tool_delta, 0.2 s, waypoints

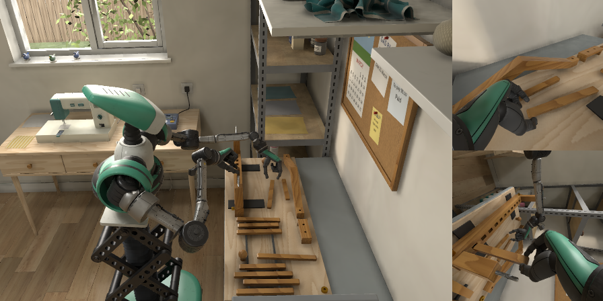R 17 949 1392, 75 66 0, 0 0 100, 8, tips 15 29 124, 16 61 125, 6 44 68, -10 42 60, -21 41 55. L 199 1138 1596, -9 87 -49, -99 0 17, 23, tips 15 -20 124, 15 -73 125, 7 -43 75, -10 -40 66, -21 -39 59. Base. Camera 1185, -2 52 85, 100 3 0

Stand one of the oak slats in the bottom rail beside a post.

R500500500500500500492t501505499i501495499m500500500r500500500l500500500 L500500500500500500499t500500500i500500500m500500499r500500500l500500500 B500500500
